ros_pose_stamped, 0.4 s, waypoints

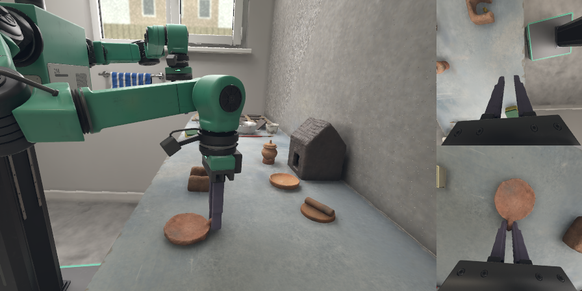R 492 -335 25, 0 0 -100, -12 99 0, 11. L 421 67 172, 5 -4 -100, -99 12 -5, 21. Camera 441 -699 284, 13 95 -29, 99 -13 3
right_pose: {position: {x: 0.4921, y: -0.3354, z: 0.0254}, orientation: {x: 0.060, y: -0.998, z: -0.001, w: 0.001}}
right_gripper: {position: 0.0110}
left_pose: {position: {x: 0.4215, y: 0.0674, z: 0.1718}, orientation: {x: -0.663, y: 0.748, z: -0.030, w: 0.006}}
left_gripper: {position: 0.0207}

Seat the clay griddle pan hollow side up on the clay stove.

right_pose: {position: {x: 0.4921, y: -0.3354, z: 0.0654}, orientation: {x: 0.052, y: -0.999, z: -0.001, w: -0.001}}
right_gripper: {position: 0.0004}
left_pose: {position: {x: 0.4215, y: 0.0674, z: 0.1718}, orientation: {x: -0.661, y: 0.750, z: -0.031, w: 0.004}}
